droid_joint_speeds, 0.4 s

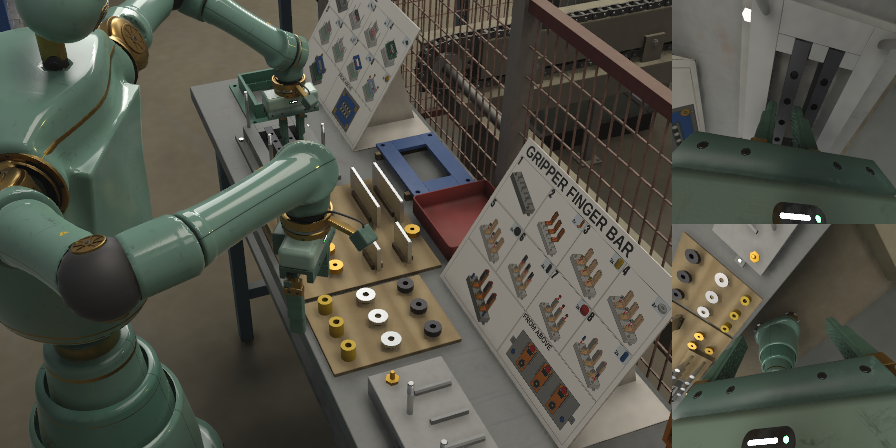R joints 121 49 -105 104 -109 109 -152, 472 -245 219, -1 -1 -100, -17 -98 1, 110. L joints 40 90 -52 117 106 -86 -13, 349 449 35, 1 -1 -100, -91 -41 0, 22. Torso joints 330. Base. Camera 607 -1144 1041, -8 79 -61, 100 9 -2

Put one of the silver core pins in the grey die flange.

[0.00, -0.01, 0.00, -0.01, 0.00, 0.00, 0.00, 0.00, 0.26, -0.09, 0.34, 0.14, 0.53, -0.74, 0.47, 0.73, 0.000, 0.000, 0.000, 0.000]
